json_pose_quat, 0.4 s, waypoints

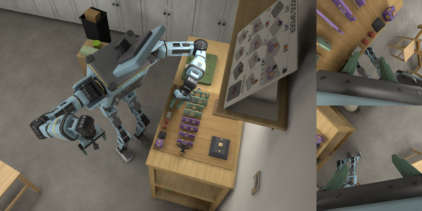R 355 -431 387, 0 0 -100, 0 -100 0, 110. L 379 152 169, -11 -51 -85, -40 -76 51, 50. Base. Camera 1019 -601 1634, -41 38 -83, 69 72 -1
{"right": {"position": [0.355, -0.431, 0.387], "rotation": [0.000, -1.000, 0.000, -0.002], "gripper": 0.110}, "left": {"position": [0.379, 0.152, 0.169], "rotation": [0.272, 0.939, -0.211, 0.002], "gripper": 0.050}, "base": [0.000, 0.000, 0.000]}

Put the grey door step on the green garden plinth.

{"left": {"position": [0.347, 0.104, 0.133], "rotation": [0.192, 0.919, -0.343, 0.004]}}
